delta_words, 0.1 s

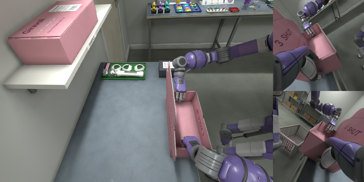R 232 727 605, -2 98 -18, -6 -18 -98, 3, tips 15 43 119, 22 61 124, 5 62 124, -13 62 121. L 207 706 263, 0 100 -1, 7 -1 -100, 38, tips 16 -25 124, 21 -76 125, 4 -79 125, -13 -80 121. Base. Camera 1552, -5 73 68, 100 6 0

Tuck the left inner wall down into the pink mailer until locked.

R right 2 down 8 away 2 tipaway 0 close 3t503519491i499484494m500493496r500496499 L right 2 down 5 near 4 cw 5 close 6t500498500i500504500m500503500r500501500 B500500500
